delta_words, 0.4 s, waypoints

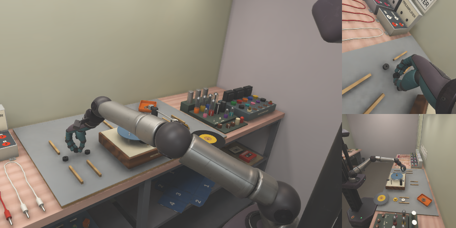R -314 584 875, 0 100 1, -92 0 39, 15, tips 15 32 124, 24 63 125, 6 61 125, -10 41 57, -21 40 52. Base. Camera 637, 4 41 91, 99 -11 0

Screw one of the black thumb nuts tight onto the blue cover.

R right 34 up 99 away 27 ccw 5 close 15t501508497i499494498m500497499r500500500l500500500
